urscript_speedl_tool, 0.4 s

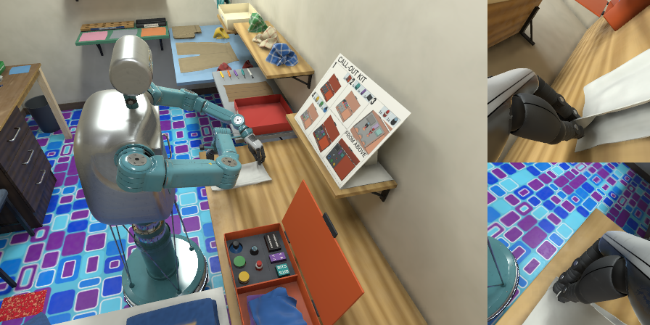R -158 984 1050, -8 92 -39, -32 35 88, 0, tips 9 43 125, 21 44 124, 9 54 128. L 77 984 1110, 27 91 -31, -60 41 69, 0, tips 16 -41 125, 22 -50 126, 6 -46 125. Base. Camera 1012, 0 66 75, 100 0 0

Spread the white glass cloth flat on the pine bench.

speedl(in_tool([-0.001, 0.003, 0.003, 0.00, 0.00, 0.00]), a=5) # right
rq_move(255) # right
set_thumb([0.000, 0.000, 0.000]) # right
set_index([0.000, 0.000, 0.000]) # right
set_middle([0.000, 0.000, 0.000]) # right
speedl(in_tool([-0.001, 0.003, 0.003, 0.02, 0.01, 0.00]), a=5) # left
rq_move(254) # left
set_thumb([0.000, 0.000, 0.000]) # left
set_index([0.000, 0.000, 0.000]) # left
set_middle([0.000, 0.000, 0.000]) # left
set_base([0.000, 0.000, 0.000])
